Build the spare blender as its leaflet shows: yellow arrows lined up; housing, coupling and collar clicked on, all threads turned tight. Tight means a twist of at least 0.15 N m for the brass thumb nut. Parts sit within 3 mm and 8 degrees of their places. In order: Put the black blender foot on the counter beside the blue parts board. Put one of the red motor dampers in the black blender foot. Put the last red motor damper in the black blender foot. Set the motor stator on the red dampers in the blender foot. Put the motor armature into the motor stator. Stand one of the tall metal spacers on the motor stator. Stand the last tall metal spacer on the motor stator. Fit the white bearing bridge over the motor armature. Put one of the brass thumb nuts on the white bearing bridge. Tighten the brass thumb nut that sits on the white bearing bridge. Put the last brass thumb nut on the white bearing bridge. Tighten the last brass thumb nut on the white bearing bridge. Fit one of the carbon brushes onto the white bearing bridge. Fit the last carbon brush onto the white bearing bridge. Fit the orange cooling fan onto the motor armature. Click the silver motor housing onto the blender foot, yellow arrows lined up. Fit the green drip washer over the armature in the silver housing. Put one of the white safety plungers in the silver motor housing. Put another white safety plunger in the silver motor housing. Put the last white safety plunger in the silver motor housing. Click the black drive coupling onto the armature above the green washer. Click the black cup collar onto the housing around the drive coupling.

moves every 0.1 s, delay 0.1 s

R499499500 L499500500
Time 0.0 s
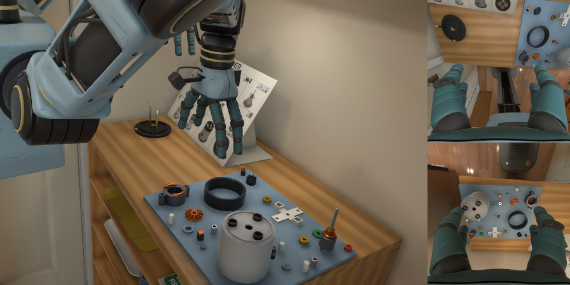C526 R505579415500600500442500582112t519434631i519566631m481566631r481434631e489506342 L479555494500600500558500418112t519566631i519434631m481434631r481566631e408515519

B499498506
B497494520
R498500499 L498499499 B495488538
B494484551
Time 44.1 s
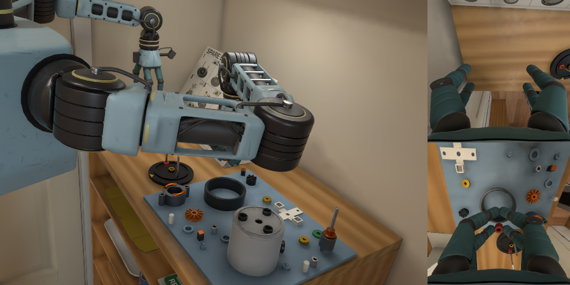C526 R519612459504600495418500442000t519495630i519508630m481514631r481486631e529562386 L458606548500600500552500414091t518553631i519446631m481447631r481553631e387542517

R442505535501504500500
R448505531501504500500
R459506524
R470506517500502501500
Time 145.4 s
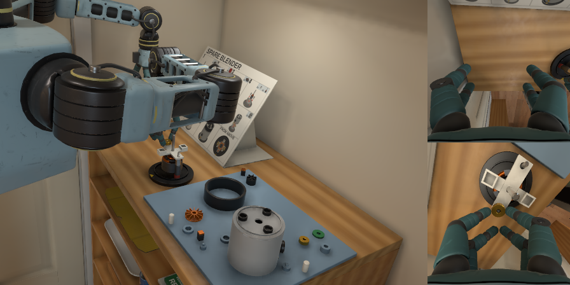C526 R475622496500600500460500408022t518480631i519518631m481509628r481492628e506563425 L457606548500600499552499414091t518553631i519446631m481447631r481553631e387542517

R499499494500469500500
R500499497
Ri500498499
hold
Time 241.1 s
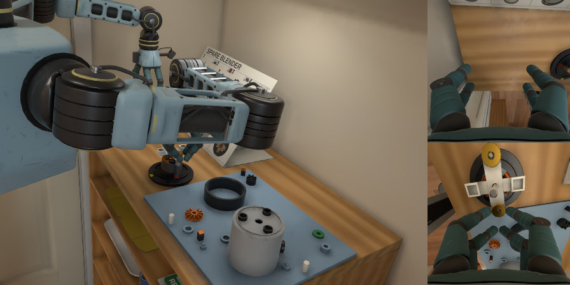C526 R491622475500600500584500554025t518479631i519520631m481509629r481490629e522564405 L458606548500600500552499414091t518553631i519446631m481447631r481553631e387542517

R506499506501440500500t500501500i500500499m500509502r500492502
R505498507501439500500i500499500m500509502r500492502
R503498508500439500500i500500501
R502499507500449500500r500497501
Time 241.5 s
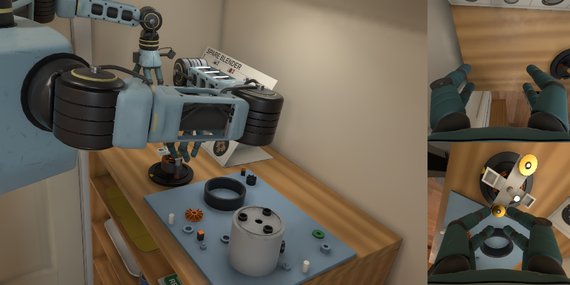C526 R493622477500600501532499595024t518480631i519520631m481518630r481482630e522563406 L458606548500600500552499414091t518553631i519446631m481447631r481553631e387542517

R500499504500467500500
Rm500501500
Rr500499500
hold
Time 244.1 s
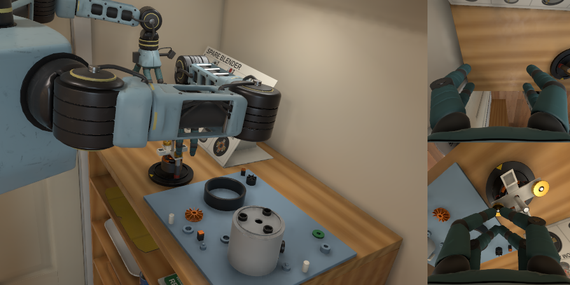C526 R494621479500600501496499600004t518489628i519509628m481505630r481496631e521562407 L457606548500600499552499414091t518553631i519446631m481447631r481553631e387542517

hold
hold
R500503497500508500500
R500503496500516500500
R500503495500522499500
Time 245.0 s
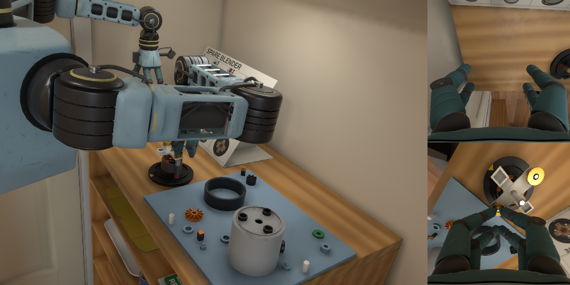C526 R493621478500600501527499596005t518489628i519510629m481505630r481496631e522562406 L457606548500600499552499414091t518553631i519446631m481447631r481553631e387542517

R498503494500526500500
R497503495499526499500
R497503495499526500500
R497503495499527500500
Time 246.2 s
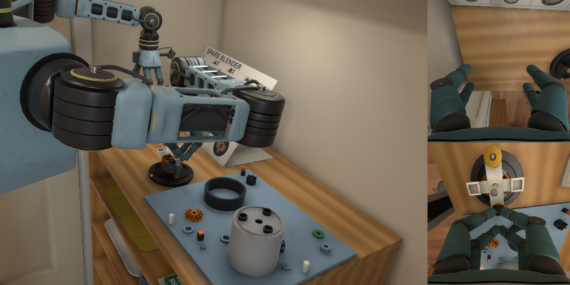C526 R491621474500600501592500540005t518488628i519510629m481505630r481496631e523563404 L458606548500600500552499414091t518553631i519446631m481447631r481553631e387542517

R495503498500526500500
R495503498499526500500
R495503498499526500500
R495503499499526500500
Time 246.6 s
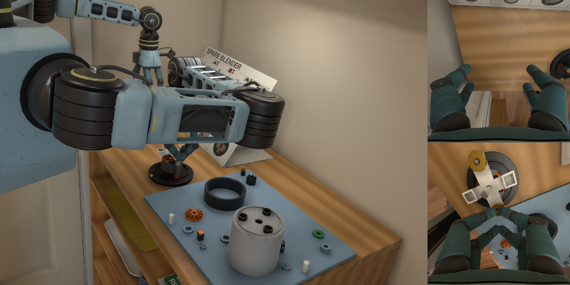C526 R489621474500600501600500509005t518489628i519510629m481505630r481496631e523564404 L458606548500600500552499414091t518553631i519446631m481447631r481553631e387542517

R495503499499527500500
R495503500499527500500
R495503500499527500500
R495503500500526500500
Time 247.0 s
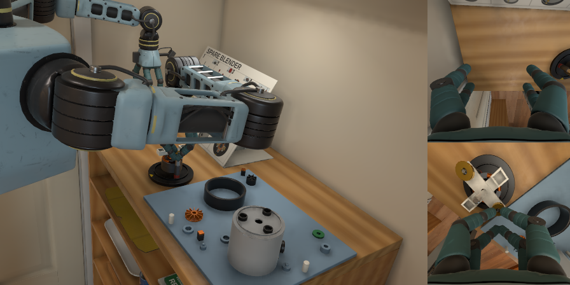C526 R488621474501600501598500479005t518489628i519510629m481505630r481496631e522564405 L457606548500600500552499414091t518553631i519446631m481447631r481553631e388542517

R495503500500525501500
R496503500500518501500
hold
hold
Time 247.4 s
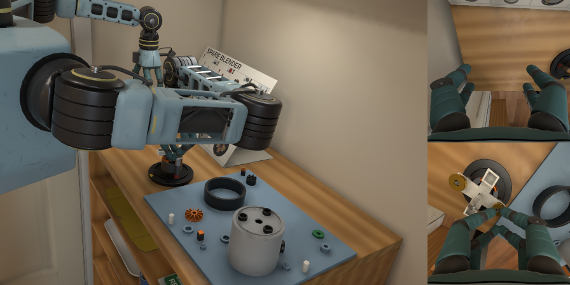C526 R487621474500600501591500458005t518489628i519510629m481505630r481496631e522565405 L458606548500600500552499414091t518553631i519446631m481447631r481553631e388542517

hold
hold
R500500499500500500500
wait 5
Rm500466471r500537469
Ri500466476
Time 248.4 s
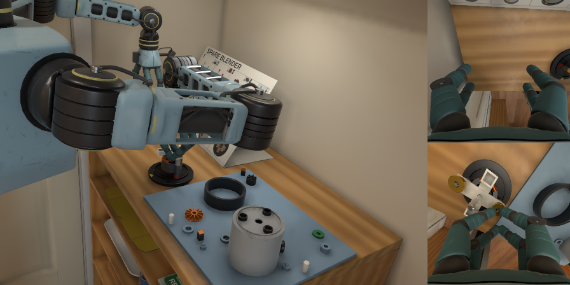C526 R487621474500600501590500457005t518488628i519509629m481505630r481496630e522565405 L458606548500600500552499414091t518553631i519446631m481447631r481553631e387542517

Rr500536468
R499501499500499500500t500518490i500470480m500472476r500530474
R499502499499498500500t500507497i500486493m500490491r500511490
R501503498499484500500t500495502i500505501m500512500r500486500
R504503498499464500500t500491503i500511502m500519502r500479502
R508503498499445501500t500489503i500513502r500480503
R510503498499434501500t500488504i500514503r500488502
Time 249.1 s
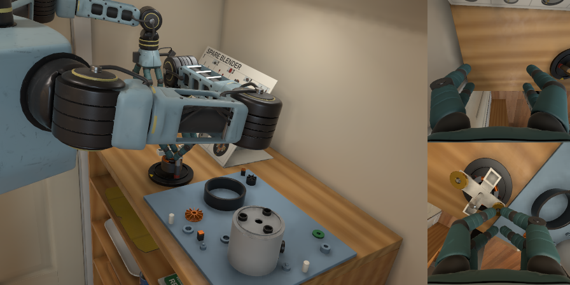C526 R488621474501600501598500479011t518486629i519513629m481517630r481484630e522564405 L457606548500600500552499414091t518553631i519446631m481447631r481553631e387542517

R512502500500429501500t501492502i500511502m500504501
R511500502500427500500t500499500i500504501m500500501r500499500
R510499504500427500500t500502499i500498500r500501500
R508499506500427500500t500503499m500498500
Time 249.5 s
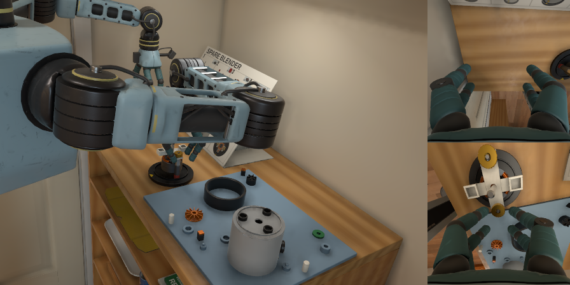C526 R491622475500600500589500545032t519476632i519525632m481524631r481476631e523564404 L458606548500600499552499414091t518553631i519446631m481447631r481553631e387542517

R506499509500427500500r500502500
R504499510500427500500i500498500
R502499508500441500500m500499500
R501500505501463500500m500499500r500501500
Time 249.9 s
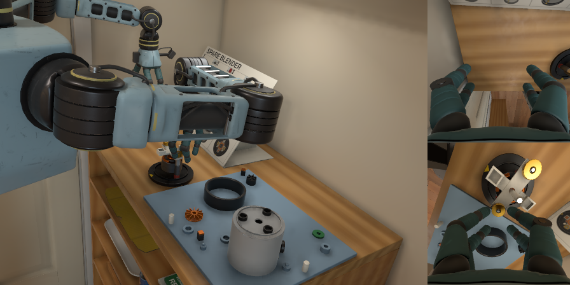C526 R493622478500600500518500598026t519479631i519521631m481522631r481478631e522562407 L458606548500600500552499414091t518553631i519446631m481447631r481553631e387542517

hold
Rm500499500r500501500
R500499499500498500500m500499500
hold
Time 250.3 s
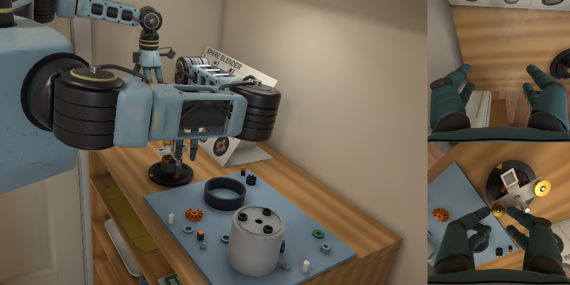C526 R494622479500600500496500600026t519479631i519521631m481521631r481479631e521562407 L458606548500600500552499414091t518553631i519446631m481447631r481553631e387542517

hold
hold
Rt500505500i500494500m500495500r500505500
hold
Rt500505500i500494500m500495500r500505500
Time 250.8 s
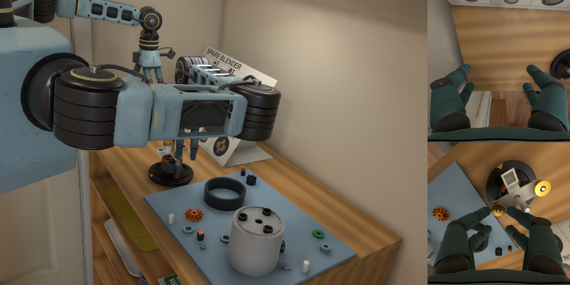C526 R494622479500600500495500600021t519481631i519519632m481519631r481481631e521562407 L458606548500600499552499414091t518553631i519446631m481447631r481553631e387542517

Rt500499500i500499500m500495500r500505500
Rt500499500i500499499m500495500r500505500
Rm500495500r500505500
Rm500495500r500505500
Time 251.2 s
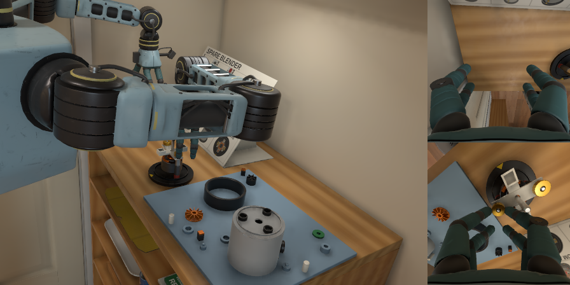C526 R494622479500600500495500600020t519481631i519517632m481513631r481487631e521562407 L458606548500600499552499414091t518553631i519446631m481447631r481553631e387542517

R499500498m500495500r500505500
Rm500495500r500505500
Rm500495500r500505500
Rt500502499i500497499m500499499r500502499
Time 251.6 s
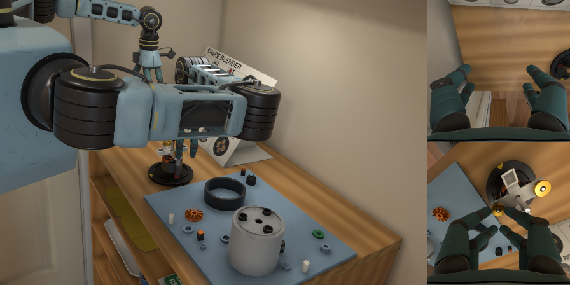C526 R494622479500600500495500600020t519481631i519518631m481508631r481492631e521562407 L458606548500600499552499414091t518553631i519446631m481447631r481553631e387542517

Rt500514495i500480492m500483491r500517491
Rt500524489i500466481m500470479r500530479
Rt500528485i500459473m500464471r500536471
Rt500526486i500461473
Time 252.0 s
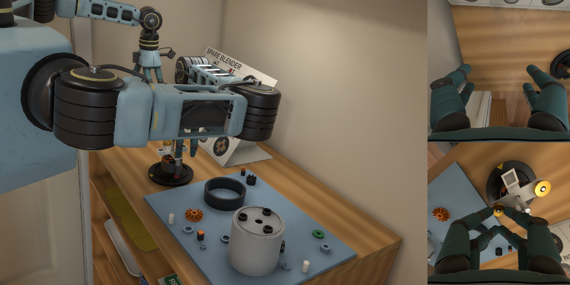C526 R494621479500600500495500600007t519488629i519512629m481505630r481495630e521562407 L458606548500600500552499414091t518553631i519446631m481447631r481553631e387542517

Rt500519489i500469479m500467474r500533474
Rt500520489i500468478m500466473r500534473
Rt500521488i500467477m500465472r500535472
hold
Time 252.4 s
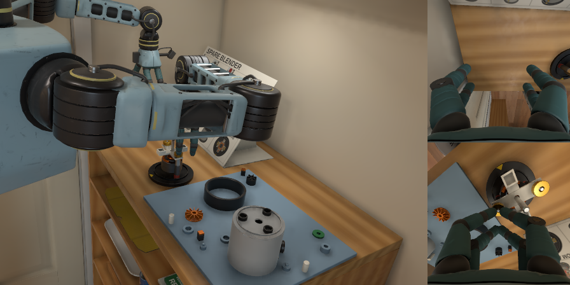C526 R494621479500600500495500600004t518489628i519509629m481505630r481495630e521562407 L457606548500600499552499414091t518553631i519446631m481447631r481553631e387542517

hold
R500502497500508499500
R500502496500516499500
R500502495500523499500
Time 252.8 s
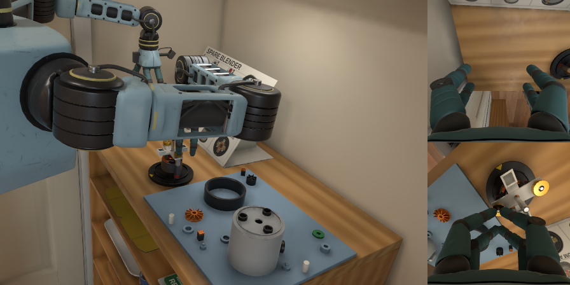C526 R494621479500600501499499600004t518489628i519509629m481505630r481495630e521562407 L457606548500600499552499414091t518553631i519446631m481447631r481553631e387542517

R499503494500526500500
R499502494499526500500
R499502495499526500500
R498502495499526499500
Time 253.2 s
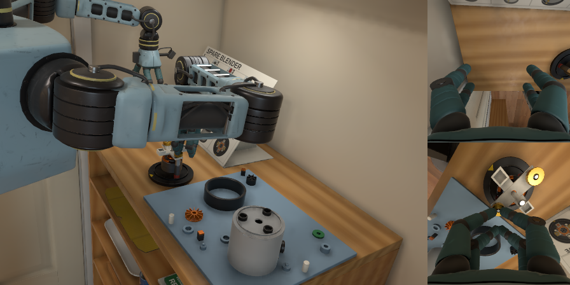C526 R493621477499600501527499596004t518489628i519509629m481505630r481495630e522562406 L457606548500600499552499414091t518553631i519446631m481447631r481553631e387542517

R498502494499527499500
R498502494500527499500
R497503495500527500500
R497502495499526500500
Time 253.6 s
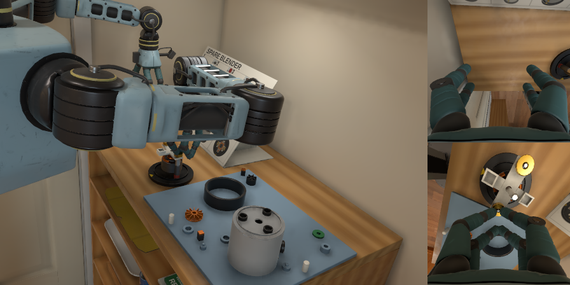C526 R493621476500600501557499582004t518489628i519510629m481505630r481495630e523563405 L457606548500600499552499414091t518553631i519446631m481447631r481553631e387542517

R497502495499526500500
R497502496499526500500
R496502496499527500500
R496502496499527500500
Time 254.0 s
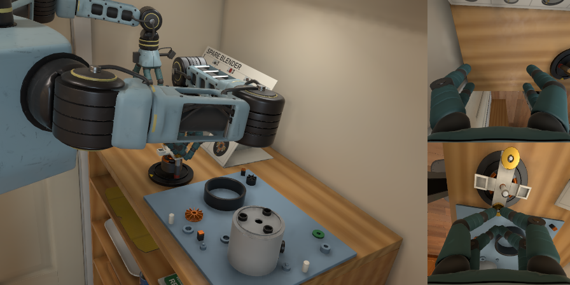C526 R492621475500600501578500563004t518489628i519510629m481505630r481495630e523563404 L458606548500600499552499414091t518553631i519446631m481447631r481553631e387542517

R496502496499527500500
R496502496499527500500
R495502497499527500500
R495502497499527500500
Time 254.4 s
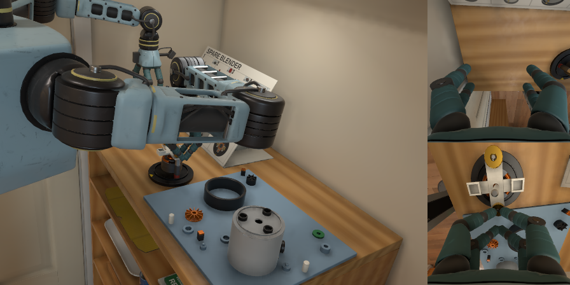C526 R491621474500600501593500537004t518489628i519510629m481505630r481495630e523564404 L457606548500600499552499414091t518553631i519446631m481447631r481553631e387542517

R495503497500526500500
R495503498500526500500
R495503498499527500500
R495503498499527500500
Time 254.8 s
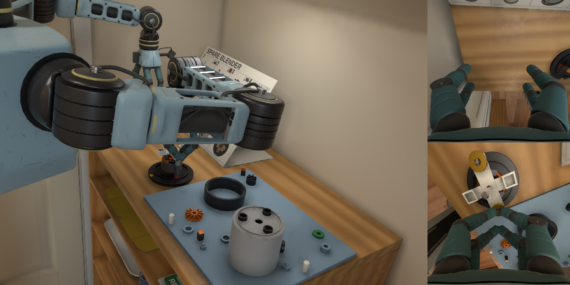C526 R489621474500600501600500509005t517489628i519510629m481505630r481495630e522565404 L458606548500600500552499414091t518553631i519446631m481447631r481553631e387542517

R495503499499527500500
R495503499499527500500
R495503499499527501500
R495503500499527501500
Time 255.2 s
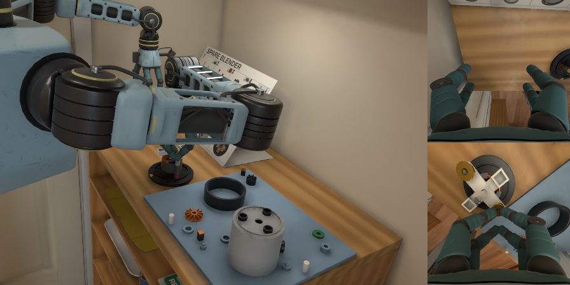C526 R488621474501600501598499480005t517489628i519510629m481505630r481495630e522565405 L457606548500600500552499414091t518553631i519446631m481447631r481553631e387542517

R496503500499525501500
R496503500500519500500
hold
hold
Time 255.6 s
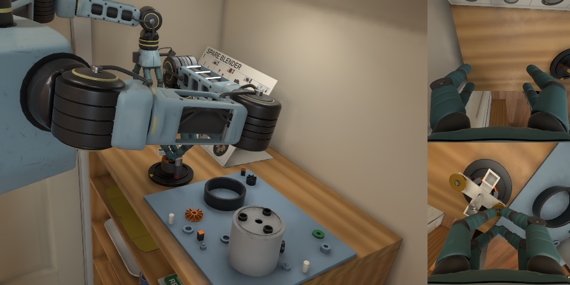C526 R487621474501600501591500460005t517489628i519510629m481505630r481495630e522566406 L458606548500600500551499414091t518553631i519446631m481447631r481553631e387542517

R500500499500498500500
hold
hold
hold
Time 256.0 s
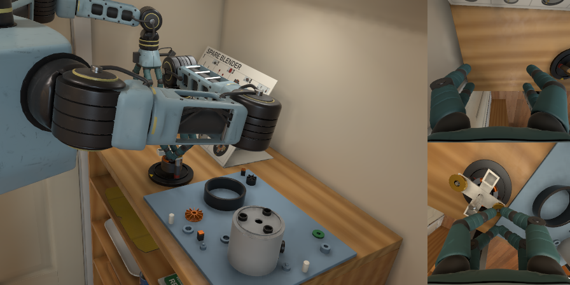C526 R487621474501600501592499460005t517489628i519510629m481505630r481495630e522566406 L458606548500600500552499414091t518553631i519446631m481447631r481553631e387542517

hold
R499500499500504501500
R498501500499508501500
R498502500499511501500
R498503500499512501500
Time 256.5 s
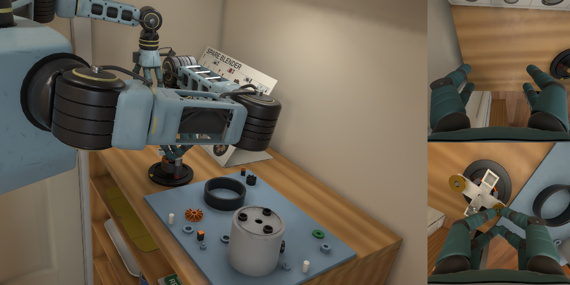C526 R487621474501600501591500458005t517489628i519510629m481505630r481495630e522566406 L458606548500600500552499414091t518553631i519446631m481447631r481553631e387542517

hold
hold
hold
hold
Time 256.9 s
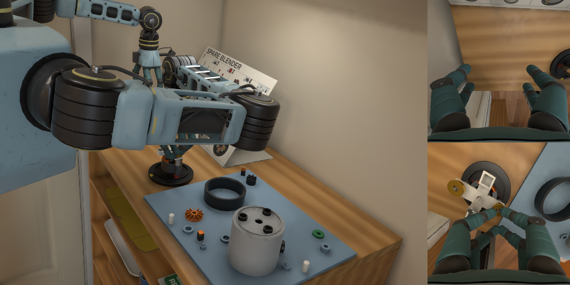C526 R487621475501600500586500449005t517489628i519510629m481505630r481495630e521566406 L457606548500600500552499414091t518553631i519446631m481447631r481553631e387542517

R499502499m500466472
R499501499t501513493i500476485m500476483r500524483
R500496499t501497500i500498498m500501497r500499497
R500489499500500501500t501485502i500516501m500521501r500479501
R500476499t501482503i500520502m500523502r500477502
R500466499
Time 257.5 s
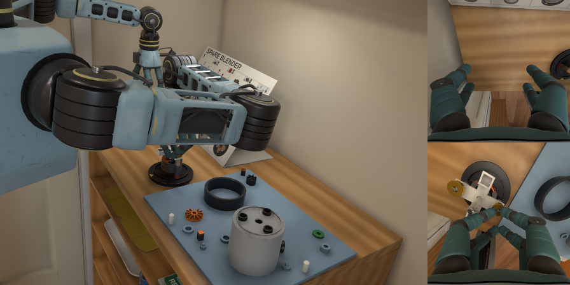C526 R487620475500600500586500449010t518485629i519511629m481508629r481491629e521566406 L458606548500600499551499414091t518553631i519446631m481447631r481553631e387542517

R502464500500501500500t500494501i500509501
R506469501500503500500r500496500
R514483504500508500500
R524498506500513500500
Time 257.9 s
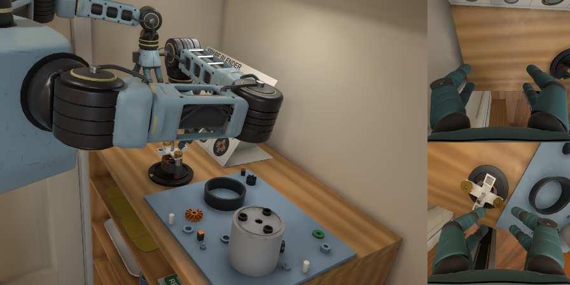C526 R488609475500600500585500447041t518471631i519528631m481528631r481472631e522561407 L457606548500600500552499414091t518553631i519446631m481447631r481553631e387542517

R537513511500523500500
R547522514500531500500
R553527516500539499500
R556529516500543499500
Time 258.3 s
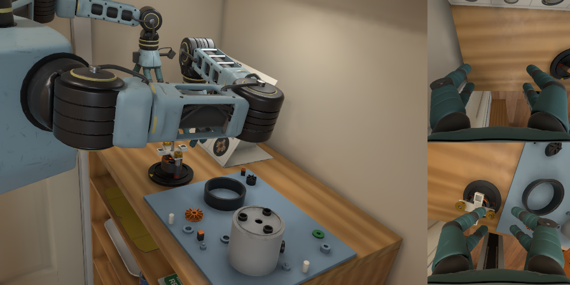C526 R497612479499600500572501431041t518471631i519528631m481528631r481472631e522562406 L458606548500600500551499414091t518553631i519446631m481447631r481553631e387542517

R558530517500545499500
R557530517500545499500
R554530516500541499500
R549529514501535498500
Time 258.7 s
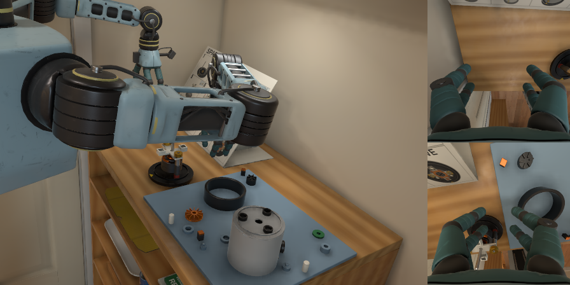C526 R516621486498600499531500405041t518471631i519528631m481528631r481472631e520565409 L458606548500600500552500414091t518553631i519446631m481447631r481553631e387542517

R539527510501526498500
R527523507501518498500
R516515503
hold
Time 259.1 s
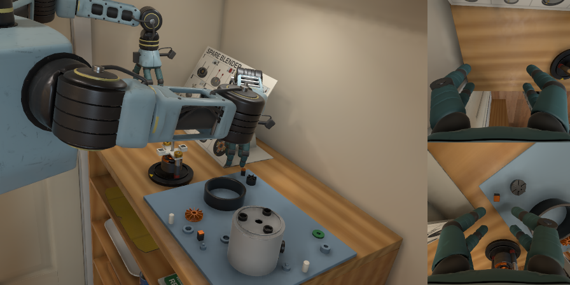C526 R530631491499600499497499400041t518471631i519528631m481528631r481472631e514568416 L458606548500600500552500414091t518553631i519446631m481447631r481553631e387542517

hold
hold
hold
R499508499500501500500t500505500i500496500m500495500r500505500
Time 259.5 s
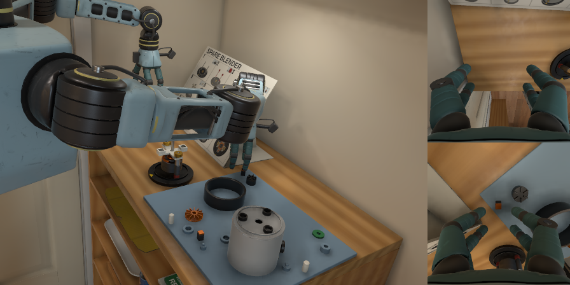C526 R531632491500600500495500400041t518471631i519528631m481528631r481472631e514568417 L458606548500600500552499414091t518553631i519446631m481447631r481553631e387542517

R499515500
R499518499t500505500i500496500m500495500r500505500
R498515499t500505500i500496500m500495500r500505500
R499509499t500505500i500496500m500495500r500505500
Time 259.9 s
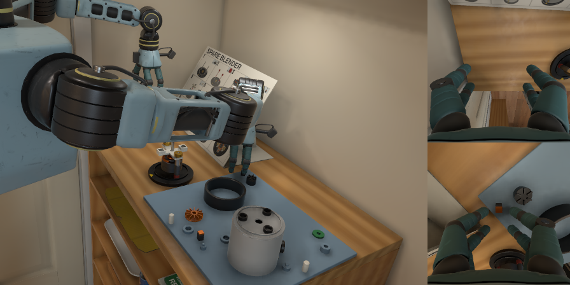C526 R531637491499600499494499400030t518477631i519524631m481523631r481477631e512570418 L458606548500600499552499414091t518553631i519446631m481447631r481553631e387542517

Rt500505500i500496500m500495500r500505500
Rt500505500i500496500m500495500r500505500
Rt500505500i500496500m500495500r500505500
Rt500505500i500496500m500495500r500505500
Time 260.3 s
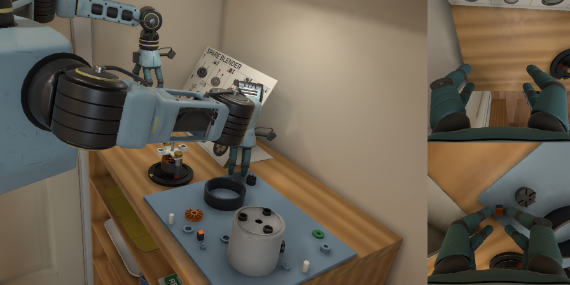C526 R531638492499600500494500400021t518483631i519520631m481518631r481482631e512571418 L458606548500600500552499414091t518553631i519446631m481447631r481553631e387542517

R499499498t500505500i500496500m500495500r500505500
Rt500505500i500496500m500495500r500505500
Rt500505500i500496500m500495500r500505500
Rt500505500i500496500m500495500r500505500
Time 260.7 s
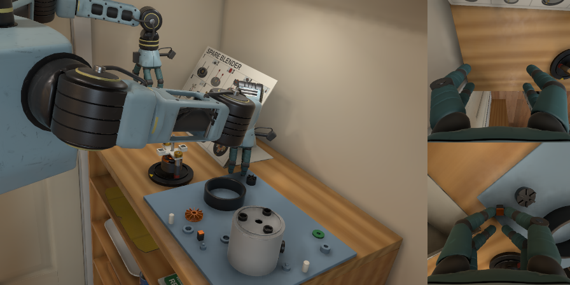C526 R531638492500600500494500400011t518489631i519516631m481512631r481488631e512571418 L458606548500600499552499414091t518553631i519446631m481447631r481553631e387542517

Rt501500500i500501500m500495500r500505500
Rm500495500r500505500
Rt500503499i500498499m500499499r500501499
Rt500508497i500490497m500493496r500507496
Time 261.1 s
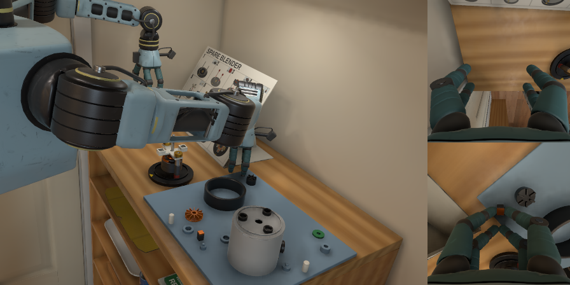C526 R531638492500600500494500400011t519489632i519517631m481507631r481493631e512571418 L458606548500600499552499414091t518553631i519446631m481447631r481553631e387542517

Rt500512495i500484494m500487493r500513493
Rt500513494i500480492m500484492r500516492
Rm500485492
hold
hold
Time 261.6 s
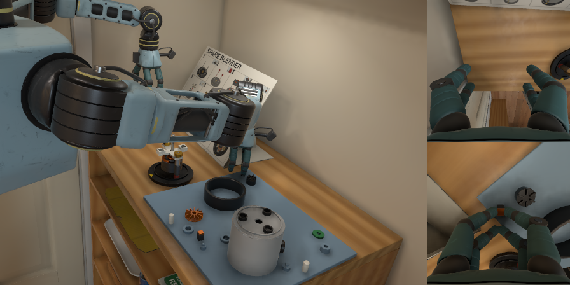C526 R531638491500600500494500400006t519492631i519515631m481506630r481495630e512571418 L458606548500600499552499414091t518553631i519446631m481447631r481553631e387542517

R497490498
R492480497500499500500
R480468496500496500500
R467462494500492500500
R454459491500487500500
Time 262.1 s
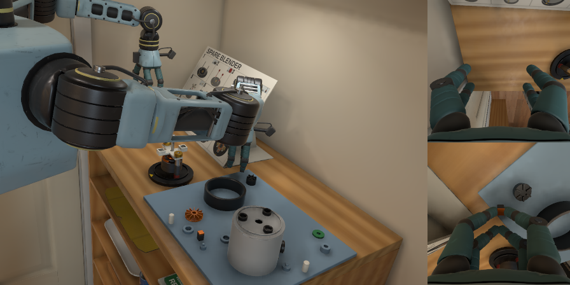C526 R528632491500600500496500400006t519492631i519515631m481506630r481495630e515568415 L458606548500600499552499414091t518553631i519446631m481447631r481553631e387542517

R445459489500484500500
R439460488500481501500
R437462488499479501500
R435464488499478501500
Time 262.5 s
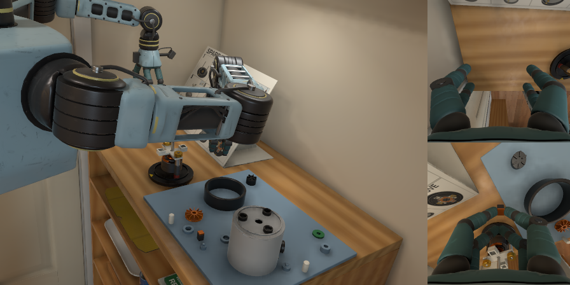C526 R513620488501600501511501401006t519492631i519515631m481506630r481495630e519565411 L458606548500600499552499414091t518553631i519446631m481447631r481553631e387542517

R434468488499478501500
R435474488499480501500
R437482489499482501500
R443490490499485501500
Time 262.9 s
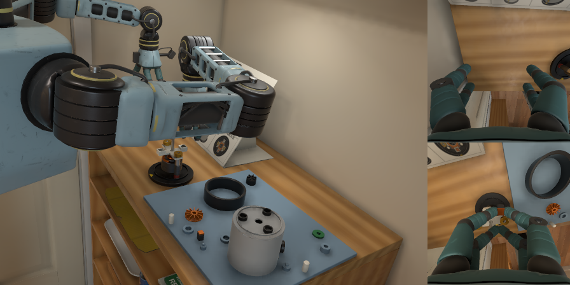C526 R490609483500600500537500407006t519492631i519515631m481506630r481495630e518561413 L458606548500600499552499414091t518553631i519446631m481447631r481553631e387542517

R452497491500489500500
R464509493500492500500
R475519494500495501500
R486526496
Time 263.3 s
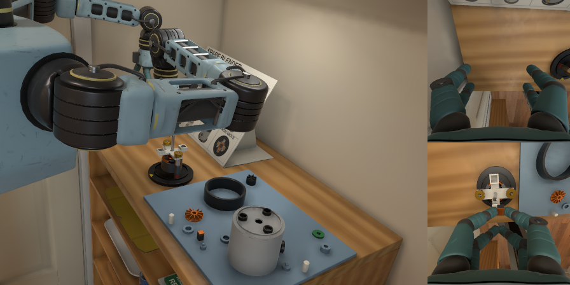C526 R475609481501600500548500412006t519492631i519515631m481506630r481495630e516562416 L457606548500600499552499414091t518553631i519446631m481447631r481553631e387542517

R494526497
R498518498
hold
R499503499
